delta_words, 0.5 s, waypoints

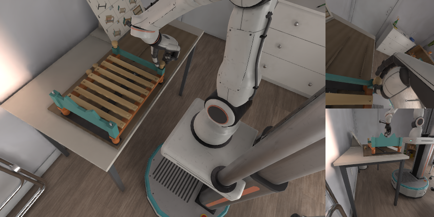R 49 677 710, 0 100 -1, 75 1 66, 32, tips 21 40 177, 34 93 178, 9 93 178, -14 57 94, -31 56 84. Base. Camera 1617, 7 84 54, 100 -8 0

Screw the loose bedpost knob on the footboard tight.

R right 1 up 1 near 2 tipaway 1 ccw 24 close 21t500506499i500493500m500494499r500500499l501499501 B500500500
